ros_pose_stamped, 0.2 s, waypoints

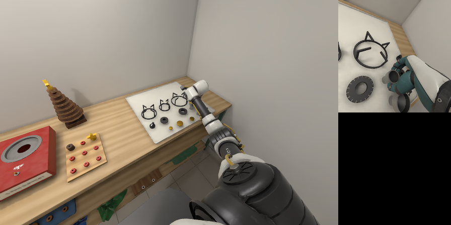R 521 -600 66, 0 0 -100, 70 -71 0, 38, tips 15 20 124, 24 73 125, 6 73 125, -10 40 64, -21 40 57. Base. Head -36 41. Camera 91 -55 611, 57 -43 -70, -58 -81 3
pose: {position: {x: 0.5212, y: -0.5998, z: 0.0660}, orientation: {x: -0.925, y: -0.380, z: 0.000, w: 0.000}}
gripper: {position: 0.0376}
thumb: {thumb_x: 0.0151, thumb_y: 0.0202, thumb_z: 0.1245}
index: {index_x: 0.0237, index_y: 0.0731, index_z: 0.1254}
middle: {middle_x: 0.0060, middle_y: 0.0725, middle_z: 0.1252}
ring: {ring_x: -0.0097, ring_y: 0.0401, ring_z: 0.0636}
little: {little_x: -0.0211, little_y: 0.0396, little_z: 0.0573}
base: {forward: 0.0000, left: 0.0000, turn_left: 0.000}
head: {pan: -0.620, tilt: 0.723}

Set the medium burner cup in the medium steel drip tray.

pose: {position: {x: 0.5212, y: -0.5997, z: 0.0663}, orientation: {x: -0.924, y: -0.383, z: 0.000, w: 0.001}}
gripper: {position: 0.0226}
thumb: {thumb_x: 0.0159, thumb_y: 0.0341, thumb_z: 0.1218}
index: {index_x: 0.0228, index_y: 0.0651, index_z: 0.1243}
middle: {middle_x: 0.0060, middle_y: 0.0646, middle_z: 0.1232}
ring: {ring_x: -0.0097, ring_y: 0.0401, ring_z: 0.0606}
little: {little_x: -0.0208, little_y: 0.0396, little_z: 0.0563}
base: {forward: -0.0002, left: -0.0004, turn_left: 0.000}
